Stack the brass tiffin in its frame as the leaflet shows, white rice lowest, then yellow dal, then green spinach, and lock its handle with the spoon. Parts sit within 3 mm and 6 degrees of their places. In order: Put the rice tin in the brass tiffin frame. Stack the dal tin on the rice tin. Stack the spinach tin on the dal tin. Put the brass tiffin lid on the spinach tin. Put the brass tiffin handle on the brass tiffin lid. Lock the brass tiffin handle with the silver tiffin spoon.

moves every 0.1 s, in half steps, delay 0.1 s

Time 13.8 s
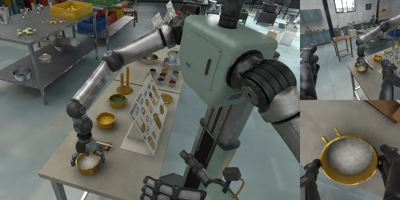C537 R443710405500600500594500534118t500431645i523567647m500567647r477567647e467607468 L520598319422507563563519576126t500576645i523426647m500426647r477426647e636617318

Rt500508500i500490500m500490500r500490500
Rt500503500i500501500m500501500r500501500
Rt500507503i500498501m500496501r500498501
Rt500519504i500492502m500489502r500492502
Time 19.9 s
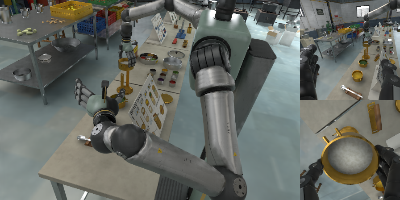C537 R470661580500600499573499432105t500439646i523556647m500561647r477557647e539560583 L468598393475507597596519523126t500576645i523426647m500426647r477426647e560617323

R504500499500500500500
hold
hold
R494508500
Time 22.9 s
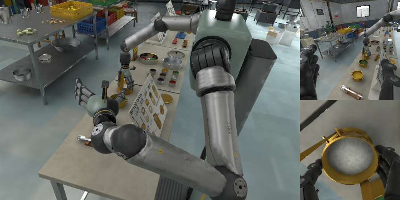C537 R469709580499600500574500433109t500436645i523559647m500563647r477559647e527589571 L468598393475507597596519523126t500576645i523426647m500426647r477426647e560617323

R504494499t500493500i500508500m500506500r500508500
R502476501t500492500i500511500m500509500r500511500
R502454501t500490499i500511500
R502428501t500494499i500507499m500504500r500507499
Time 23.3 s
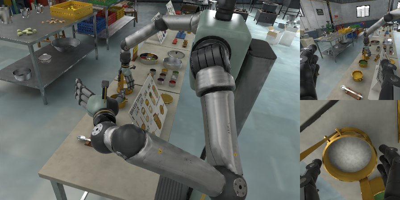C537 R469704580499600500574501432126t500427645i523570647m500572646r477570647e529585574 L468598393475507597596519523126t500576645i523426647m500426647r477426647e560617323

R501410496500498500500
R498408479504492507500i500502500m500501500r500503500e525434528
R495418457508486515500i500501500
R496450441511482520500
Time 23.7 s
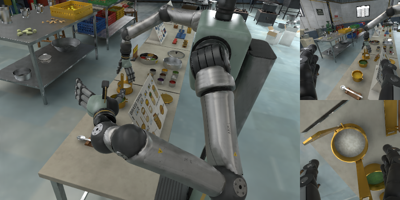C537 R468686576493600503577507437126t500424645i523574647m500574646r477575646e535572581 L468598393475507597596519523126t500576645i523426647m500426647r477426647e560617323

R492478431512480524500
R493496428513478527500
R491500423513476527500
R490504416513474520500
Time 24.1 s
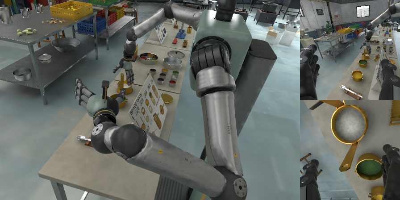C537 R465683560474596511583528452126t500424645i523574647m500574646r477574647e538571583 L468598393475507597596519523126t500576645i523426647m500426647r477426647e560617323

R489508407510472515500e465508476
R487514399506470508500e450508463
R484518400504468499500
R484524400503466490500
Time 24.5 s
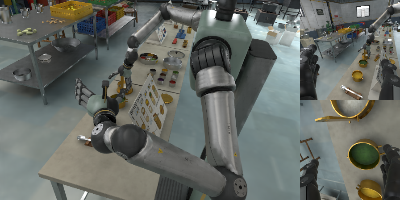C537 R462685542466593510589536470126t500424645i523574647m500574646r477574647e532572578 L468597393475507597595519523126t500576645i523426647m500426647r477426647e560617323

R484526402500468484500
R482524401501470482500
R483524404501470482500
R483524404501468482500e438516410
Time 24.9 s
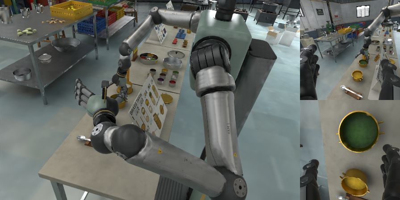C537 R458691520475597504597525493126t500424645i523574647m500574646r477574647e518576564 L468598393475507597596519523126t500576645i523426647m500426647r477426647e560617323

R483526404501468482500e441514400
R483526404501468482500e450522397
R484526402501468482500e457528388
R484524410501472482500
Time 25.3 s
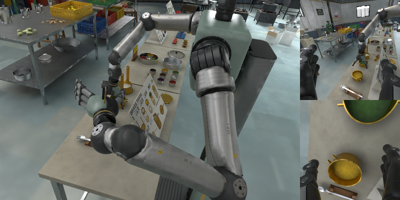C537 R454698496490600501598509520126t500424645i523574647m500574646r477574647e503582538 L468598393475507597596519523126t500576645i523426647m500426647r477426647e560617323

R487520421500474484500
R491514443499482489500
R496508463500488494500
R500502485
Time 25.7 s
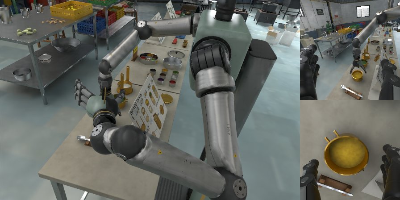C537 R451701483500600500594500533126t500424645i523574647m500574646r477574647e500586522 L468598392475507597596518523126t500576645i523426647m500426647r477426647e560617323

hold
hold
hold
hold
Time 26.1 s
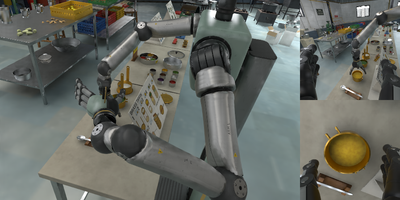C537 R451702482500600500594500534126t500424645i523574647m500574646r477574647e499586519 L468598393475507597595519523126t500576645i523426647m500426647r477426647e560617323

hold
R498510499499498502500
R494522500
R496528499
R498526499
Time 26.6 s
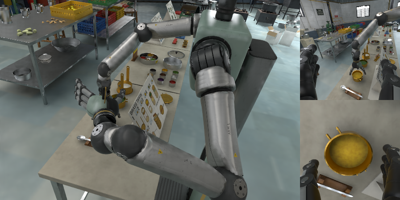C537 R450704481500600500594500535126t500424645i523574647m500574646r477574647e500588518 L468598393475507597595519523126t500576645i523426647m500426647r477426647e560617323

R502522501
R504520501
hold
hold
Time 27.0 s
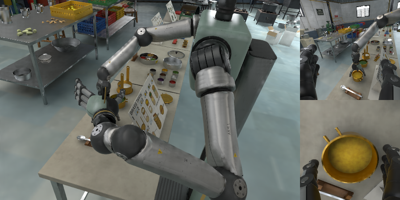C537 R450710481500600500594500535126t500424645i523574647m500574646r477574647e501593515 L468598393475507597596519523126t500576645i523426647m500426647r477426647e560617323

R501498502
hold
Rt500503500i500498500m500498500r500498500
R504498501t500506500i500495500m500494500r500494500
Rt500509500i500492500m500491500r500492500
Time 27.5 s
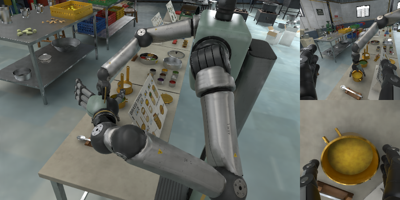C537 R450710481499600500594500535126t500426645i523572647m500573647r477573647e501593514 L468598393475507597596519523126t500576645i523426647m500426647r477426647e560617323

R504498501t500510500i500491500m500490500r500490500
Rt500510500i500490500m500490500r500490500
Rt500509500i500490500m500490500r500490500
Rt500503501i500501500m500500501r500502500
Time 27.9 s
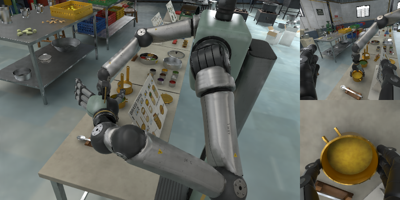C537 R450710481499600500594501535107t500436645i523560647m500562647r477560647e501593515 L468598393475507597596519523126t500576645i523426647m500426647r477426647e560617323

Rt500506503i500498501m500494502r500499501
Rt500519504i500492502m500487502r500492502
Rt500529503i500485502m500482502r500485502
R505496504m500482502
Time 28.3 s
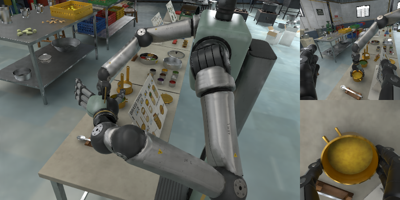C537 R450710481499600500594501535105t500438647i523557648m500561647r477557648e501593515 L468598393475507597595519523126t500576645i523426647m500426647r477426647e560617323

R505476505t500531500i500485500m500478501r500485500
R505454512500504500500
R505434533500512500500
R511422557500518500500
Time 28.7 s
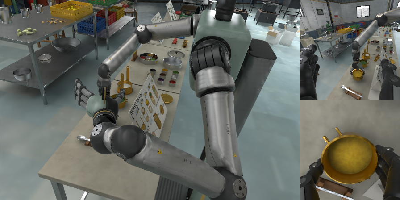C537 R451702484499600500595501531105t500438646i523556647m500561647r477557648e500587522 L468598392475507597596519523126t500576645i523426647m500426647r477426647e560617323

R514422575498522499500
R519428582498526499500
R518430584500528500500
R518428584501528498500e525454574
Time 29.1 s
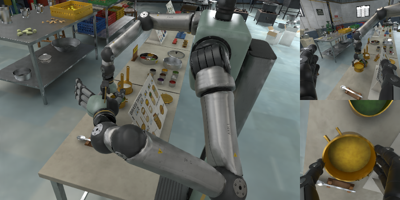C537 R454689499499600500599501516104t500438646i523556647m500560647r477556648e502578537 L468598393475507597596519523126t500576645i523426647m500426647r477426647e560617323

R518430584501528498500e529452568
R518430584500528500500e535452568
R518430584500528500500
R516430583500526500500
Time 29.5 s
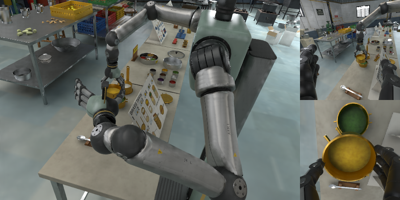C537 R457674517499600500600501495104t500438646i523556647m500560647r477556648e510568554 L468597393475507597596519523126t500576645i523426647m500426647r477426647e560617323

R519434586501528498500
R517436586501528498500
R518444592500530500500
R521456597500530500500
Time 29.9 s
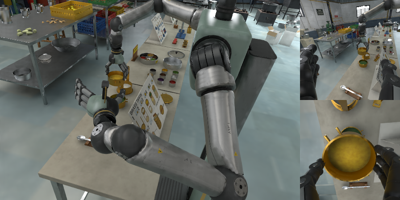C537 R460660535499600500596501474104t500438646i523556647m500560647r477556648e519560567 L468598393475507597596519523126t500576645i523426647m500426647r477426647e561617323

R521470602501532498500
R522482606501534498500
R523500604500532500500
R521512602500530500500e531504523
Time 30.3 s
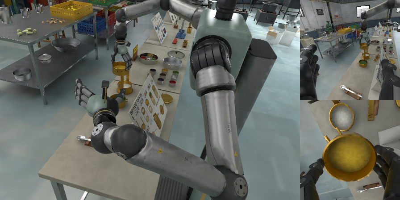C537 R464655558500600500587500451104t500438646i523556647m500560647r477556648e530558576 L468598393475507597596519523126t500576645i523426647m500426647r477426647e560617323

R521522595500528500500
R516524577502522501500
R513522556502516501500
R509514536502512501500
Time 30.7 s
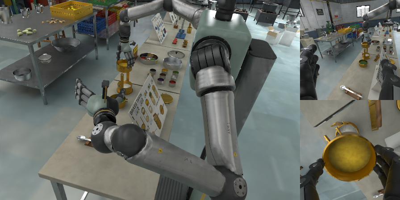C537 R468660577500600500576500435104t500438646i523556647m500560647r477556648e537560581 L468597393475507597595519523126t500576645i523426647m500426647r477426647e560617323

R506504516
hold
hold
hold
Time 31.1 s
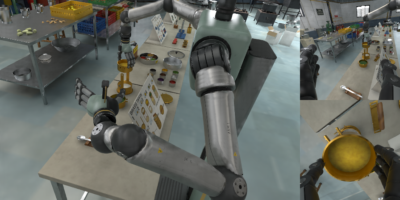C537 R469662580500600500574500433104t500438646i523556647m500560647r477556648e538562582 L468598393475507597596519523126t500576645i523426647m500426647r477426647e560617323

hold
Rt500530500
R502496499
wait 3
R502506501496498499500
R504516501495498496500
R504528501497498497500
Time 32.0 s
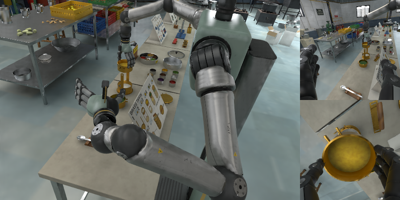C537 R469663580501600499574498433104t500438646i523556647m500560647r477556648e536563581 L468598393475507597595519523126t500576645i523426647m500426647r477426647e560617323

R502536499
R502542499
R502542499
R504550499
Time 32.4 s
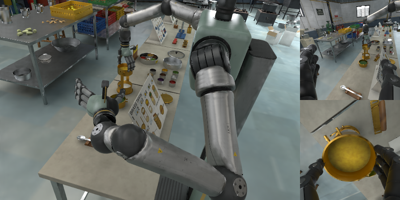C537 R469671580502600498575497434104t500438646i523556647m500560647r477556648e535567581 L468598393475507597596519523126t500576645i523426647m500426647r477426647e560617323

R502558499
R502564501
R502560501
R504548499
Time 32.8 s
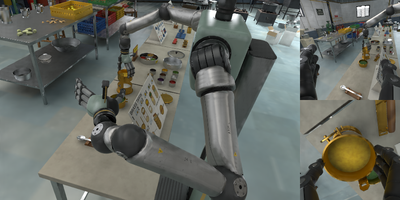C537 R469684580502600498575497434104t500438646i523556647m500560647r477556648e532574578 L468598393475507597595519523126t500576645i523426647m500426647r477426647e560617323

R502534499
R502520501
R502512499
R502506501
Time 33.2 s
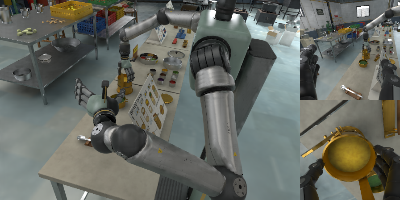C537 R469693580502600498575497434104t500438646i523556647m500560647r477556648e530579576 L468598393475507597595519523126t500576645i523426647m500426647r477426647e560617323

R502506501
hold
hold
hold
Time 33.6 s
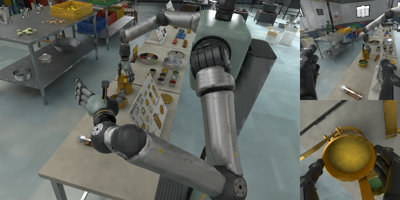C537 R469695580502600498575497434104t500438646i523556647m500560647r477556648e530581576 L468598393475507597596519523126t500576645i523426647m500426647r477426647e560617323

R504498499t500515502i500493501m500490501r500493501
R502498499500502500500t500501500i500500501m500500501r500500501
Rt500499500i500501500m500501500r500501500
R502496499500498500500
R504496501500498500500t500500501i500501500m500501500r500501500
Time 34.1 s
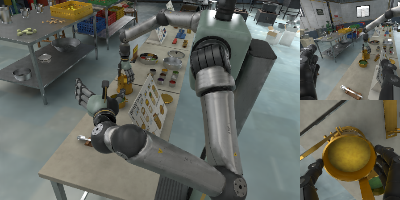C537 R469695580502600498574497433108t500436645i523557648m500562647r477558648e530581576 L468598393475507597595519523126t500576645i523426647m500426647r477426647e560617323

Rt500500501
Rt500496500i500505500m500505500r500505500
R502494499t500492499i500509500m500508500r500509500
R501476496499502502500t500491499i500512499m500507500r500511499
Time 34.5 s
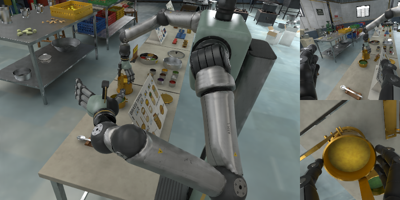C537 R469694580502600498575497434112t500434646i523560648m500564647r477560648e530581576 L468598393475507597595519523126t500576645i523426647m500426647r477426647e560617323

R500454492499504504500t500492499i500511499m500506500r500510499
R500430479502512509500m500504500r500507499e526456526
R500416463502520515500t500498500
R498414449501526519500
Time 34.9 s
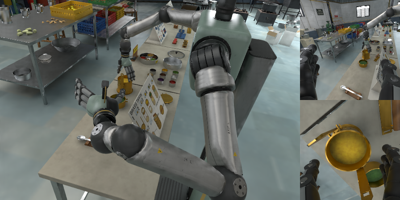C537 R468683577497600498571501429126t500424645i523574647m500574647r477574647e537572582 L468598393475507597596519523126t500576645i523426647m500426647r477426647e560617323

R495420443500528521500
R493424442502530523500
R491426442502530523500
R493434442500532521500
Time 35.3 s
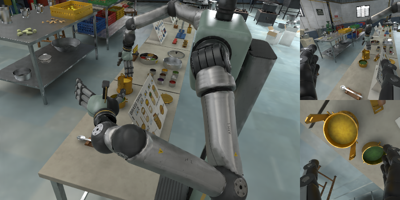C537 R467668566482598501555511417126t500424645i523574647m500574647r477574646e545568586 L468598393475507597596519523126t500576645i523426647m500426647r477426647e560617323

R495446443499532518500
R493462442498534514500e484488491
R493482444497536510500e464492481
R492508448496538505500e449504473
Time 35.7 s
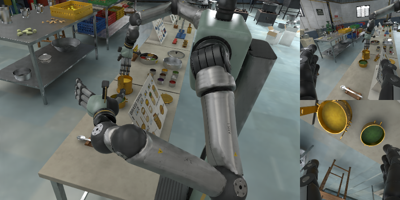C537 R465656554470595507531517407126t500424645i523574647m500574647r477574646e546565587 L468597393475507597596519523126t500576645i523426647m500426647r477426647e560617323

R494532455494538498500e445514468
R494552461491536493500
R495570467491536489500
R497584472490534485500
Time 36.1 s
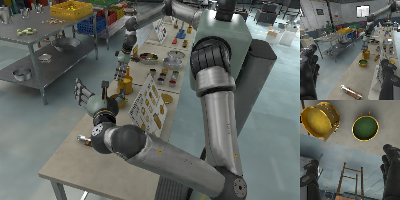C537 R463662543473596511504513401126t500424645i523574647m500574647r477574646e535567581 L468598393475507597596519523126t500576645i523426647m500426647r477426647e560617323

R498590477488532484500
R500596479486532484500
R498596479486530484500
R498590479488528484500
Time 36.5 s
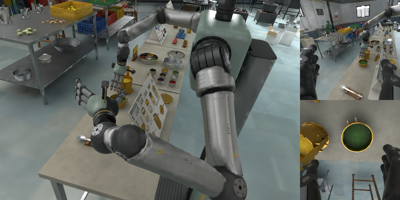C537 R462682538487599508480505402126t500424645i523574647m500574647r477574646e525579572 L468598393475507597595519523126t500576645i523426647m500426647r477426647e560617323

R497580481490526485500e468548450
R499556487493520490500
R502536492495512495500
R503516497
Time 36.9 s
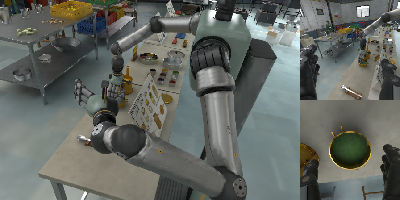C537 R461699533499600501463501407126t500424645i523574647m500574647r477574646e519589562 L468598393475507597595519523126t500576645i523426647m500426647r477426647e560617323

R502502501
R501498502
hold
hold
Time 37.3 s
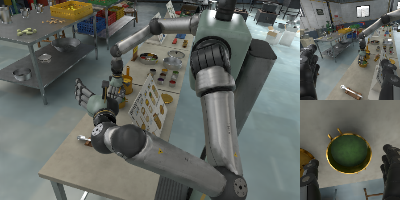C537 R461701533500600500461500408126t500424645i523574647m500574647r477574646e518591561 L468598393475507597596519523126t500576645i523426647m500426647r477426647e560617323

hold
R501498502
R501498504
hold
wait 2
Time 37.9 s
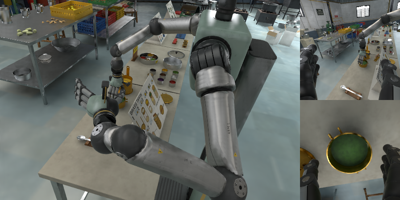C537 R461701533500600500461500408126t500424645i523574647m500574647r477574646e518591561 L468598393475507597595519523126t500576645i523426647m500426647r477426647e560617323

R501512502
R501524502
R503528503
R503528503
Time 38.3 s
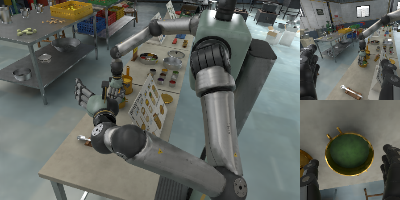C537 R461705534500600500461500408126t500424645i523574647m500574647r477574646e518593560 L468598393475507597596519523126t500576645i523426647m500426647r477426647e560617323

R502526501
R502520501
R504510501
R504502501500502500500
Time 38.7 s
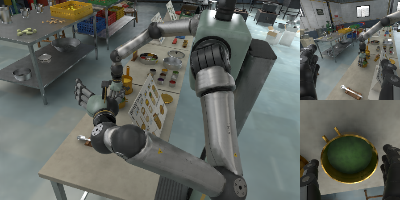C537 R461710534500600500461500408126t500424645i523574647m500574647r477574646e518596558 L468598393475507597596519523126t500576645i523426647m500426647r477426647e560617323

hold
hold
R502500501t500502500i500498500m500498500r500498500
R502500501498498501500t500506500i500495500m500494500r500494500
Rt500509500i500492500m500492500r500492500
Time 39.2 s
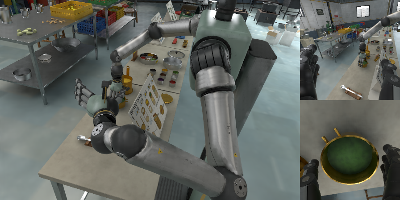C537 R461710534500600500460500408126t500425645i523572647m500573647r477573647e518597558 L468598393475507597596519523126t500576645i523426647m500426647r477426647e560617323

Rt500510500i500490500m500490500r500490500
Rt500510500i500490500m500490500r500490500
Rt500508500i500490500m500490500r500490500
Rt500501501i500501500m500501500r500501500
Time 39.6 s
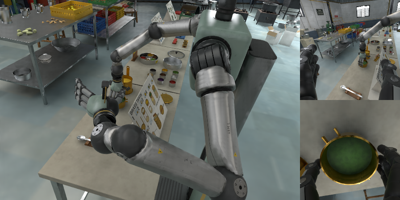C537 R461710534500600499461499408109t500435645i523562647m500562647r477562647e518596558 L468598393475507597596519523126t500576645i523426647m500426647r477426647e560617323

Rt500509503i500497501m500496501r500497501
Rt500523504i500491502m500489502r500491502
Rt500530502i500486502m500485502r500486502
Rm500484502
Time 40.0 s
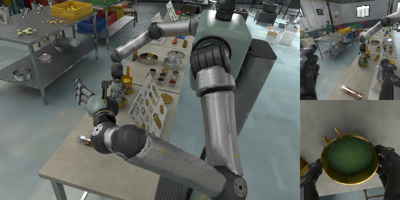C537 R461710534500600499461499408106t500437647i523558648m500562647r477558647e518596558 L468598393475507597596519523126t500576645i523426647m500426647r477426647e560617323

R500496500t500531499i500484500m500479501r500483500
R502478501
R501452504500496500500m500478501
R503424511500486500500m500479501
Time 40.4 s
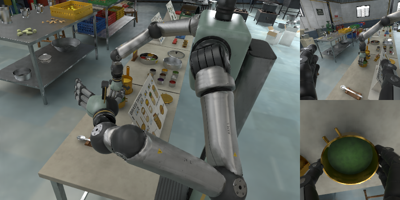C537 R461707534500600499461499408105t500438646i523556647m500561647r477557647e518596559 L468598393475507597596519523126t500576645i523426647m500426647r477426647e560617323

R506408516499476502500e503442532
R506402522500470500500e511434534
R506402524500466500500e512438530
R506404524500464500500e513440527
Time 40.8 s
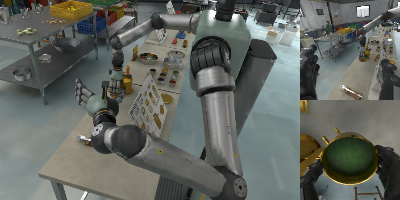C537 R461688537499600499479499402105t500438646i523556647m500561647r477556647e520584566 L468598393475507597596519523126t500576645i523426647m500426647r477426647e560617323

R506404524500462500500e512438522
R507412527501464498500
R508418529501464498500e512440516
R509430534498464499500e515438513
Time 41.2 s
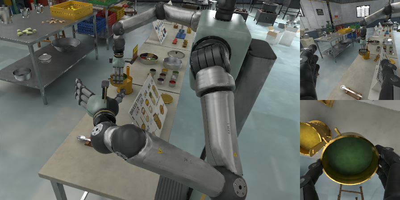C537 R462669543500600500507500400105t500438646i523556647m500561647r477556647e524571572 L468598393475507597596519523126t500576645i523426647m500426647r477426647e560617323

R508442540498464499500
R509454548500464500500
R512464553500464500500
R513476558500464500500
